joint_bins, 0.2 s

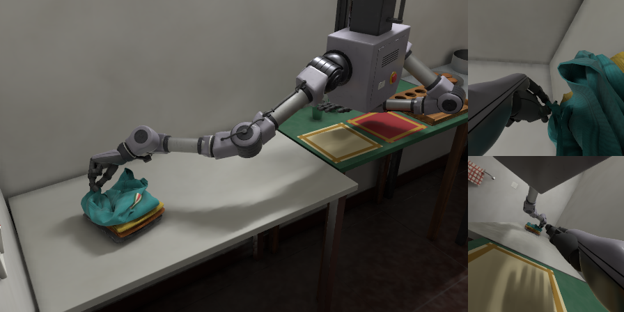R joints -61 14 141 -96 60 96, 108 -39 862, 9 60 -80, 36 72 58, 29, tips 55 104 74, 30 143 97, 5 154 102, -20 144 98, -44 122 85. L joints 16 63 55 17 -39 -6, 411 909 906, -17 70 -69, -95 -31 -9, 0, tips 15 -52 122, 22 -63 125, 5 -39 121, -12 -43 55, -28 -40 50. Torso joints 349. Base. Camera -676 1438 1703, 58 -63 -52, -74 -67 -2

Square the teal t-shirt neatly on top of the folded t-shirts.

128 128 128 128 128 128 77 128 128 128 128 128 128 128 128 128 128 128 128 128 128 128 123 128 134 123 123 140 0 128 128 128 128 128 128 128 128 128 128 128 128 128 128 128 128 128 128 128
